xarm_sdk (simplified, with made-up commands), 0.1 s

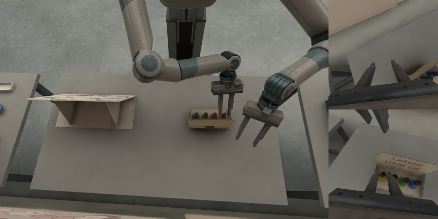R 530 191 941, 58 7 -81, 12 -99 0, 31. L 671 255 1021, 51 -20 -84, -36 -93 0, 60. Base. Camera 879 -19 1858, -37 -8 -93, -5 100 -6
right.set_servo_cartesian([530.4, 191.3, 941.4, -180.0, -35.5, 6.8])
right.set_gripper_position(204)
left.set_servo_cartesian([671.0, 255.0, 1021.1, -179.9, -33.2, -21.4])
left.set_gripper_position(398)
base.move(0.0, 0.0, 0.0)

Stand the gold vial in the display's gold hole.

right.set_servo_cartesian([522.3, 188.3, 968.3, -180.0, -35.5, 6.8])
left.set_servo_cartesian([670.9, 255.1, 1021.2, -179.9, -33.3, -21.4])
